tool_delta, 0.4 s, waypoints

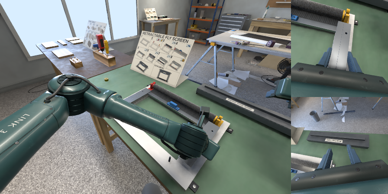R 437 248 322, 35 65 68, 89 -1 -45, 44. L 200 402 262, 49 74 47, 69 1 -73, 45. Base. Head 2 38. Camera 450, 0 61 79, 100 0 0

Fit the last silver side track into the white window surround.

R500500500 L498500502500500500490 B500500500
